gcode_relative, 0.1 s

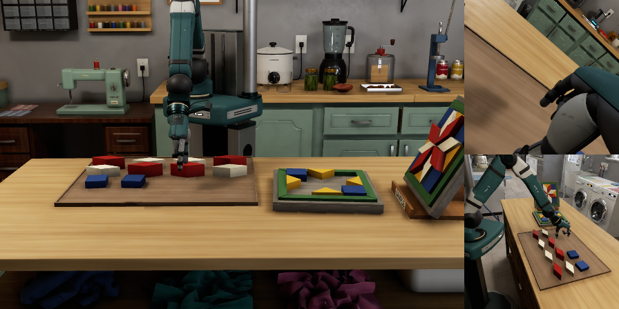R 490 341 73, 3 8 -100, 84 54 7, 46, tips 16 5 125, 15 88 126, 6 43 74. Base. Camera 1538 1348 506, -76 -60 -27, -62 79 -1

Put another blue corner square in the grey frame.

G91 G1 X17.2 Y-20.6 Z-0.7 A-2.0 B-0.6 C0.0 S45.7
